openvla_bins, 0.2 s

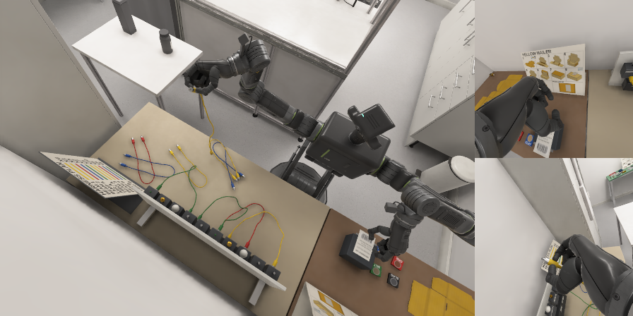R -134 -197 664, -52 85 -5, -85 -51 16, 2, tips 19 34 107, 18 57 109, 7 46 63, -11 44 55, -22 42 50. L 466 302 777, -37 42 83, -5 -90 43, 12, tips 17 -28 106, 17 -66 108, 7 -43 74, -10 -40 66, -22 -39 59. Base. Camera 1105, 9 -44 -89

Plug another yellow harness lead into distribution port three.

128 128 128 128 128 128 0 128 128 128 128 128 128 128 128 128 128 128 128 128 128 128 128 128 128 128 128 128 33 128 128 128 128 128 128 128 128 128 128 128 128 128 128 128 128 128 128
